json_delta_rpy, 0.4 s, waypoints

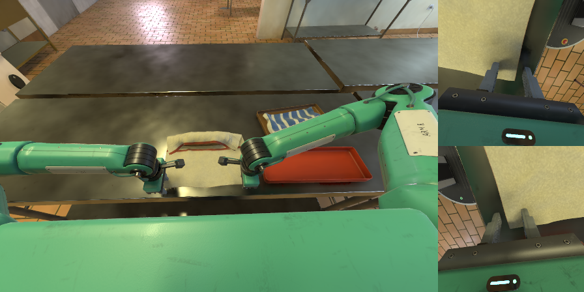R 348 -110 13, 2 1 -100, 100 0 2, 37. L 342 203 13, 2 0 -100, -100 -2 -2, 43. Base. Camera 125 -1 583, 57 -2 -82, -3 -100 0

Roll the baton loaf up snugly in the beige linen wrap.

{"right": {"position": {"x": 7.8, "y": -0.5, "z": -2.4}, "rotation": {"roll": 0.0, "pitch": 0.8, "yaw": 0.0}, "grip": 0.16}, "left": {"position": {"x": 7.3, "y": -0.2, "z": -2.5}, "rotation": {"roll": 0.0, "pitch": 0.6, "yaw": 0.0}, "grip": 0.16}, "base": {"forward": 0.0, "left": -0.3, "turn_left": 0.0}}
